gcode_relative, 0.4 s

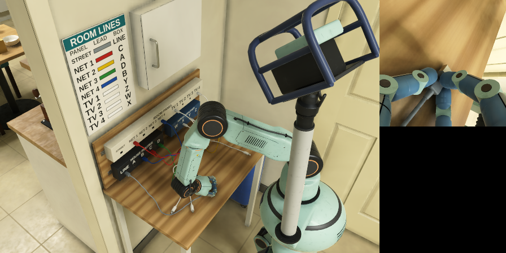R 316 73 19, -11 -76 -64, -92 -16 35, 8, tips 0 -16 146, 5 2 145, -12 8 146. Base. Camera -186 913 1200, 46 -61 -64, -80 -60 -1

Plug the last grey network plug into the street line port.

G91 G1 X0.7 Y0.2 Z3.6 A0.0 B0.0 C0.0 S0.0
M100 (thumb) 0.0 -0.1 0.5
M100 (index) 0.3 0.0 0.7
M100 (middle) 0.1 -0.5 0.2
